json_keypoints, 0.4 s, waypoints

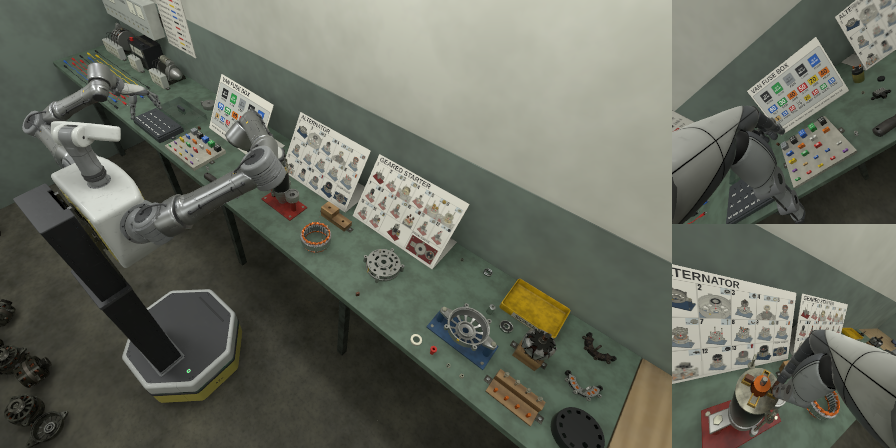R 620 -184 242, 16 10 -98, 69 -72 4, 0, tips 17 41 135, 17 60 136, 7 48 72, -11 45 64. L 432 457 305, 0 0 -100, -100 0 0, 104, tips 9 10 133, 25 -112 135, 6 -113 135, -11 -113 131. Base. Camera -115 -1138 1254, 50 43 -76, 67 -75 2
{"right": {"points": [600.7, -196.6, 359.9, 613.0, -177.1, 241.7, 626.8, -191.5, 242.5], "thumb": [16.8, 40.6, 135.0], "index": [17.2, 60.5, 136.2], "middle": [6.9, 47.5, 72.1], "ring": [-10.7, 45.3, 63.8]}, "left": {"points": [431.3, 457.5, 425.1, 369.9, 457.3, 304.9, 493.5, 457.4, 305.3], "thumb": [8.8, 9.9, 133.1], "index": [24.9, -112.5, 134.8], "middle": [6.5, -112.6, 135.3], "ring": [-11.4, -113.3, 131.3]}, "base": [0.0, 0.0, 0.000]}

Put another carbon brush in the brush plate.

{"right": {"points": [601.7, -195.6, 352.7, 614.5, -175.7, 234.6, 628.4, -190.1, 235.4], "thumb": [16.9, 47.8, 132.7], "index": [18.3, 54.1, 133.9], "middle": [6.9, 47.5, 72.3], "ring": [-10.6, 45.4, 63.8]}, "left": {"points": [431.2, 457.4, 425.2, 369.7, 457.2, 305.1, 493.4, 457.4, 305.4]}, "base": [0.0, 0.1, 0.000]}
